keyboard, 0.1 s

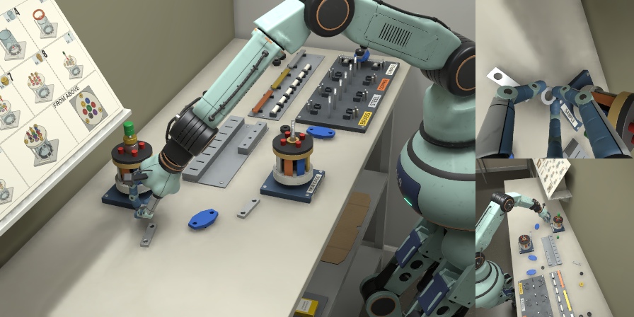R -251 930 1332, -54 82 21, -7 -29 95, 17, tips 0 -24 146, 3 2 145, -19 12 145. Base. Camera 977, -2 52 85, 100 4 0

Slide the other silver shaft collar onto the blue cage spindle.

> d15 w7 x15
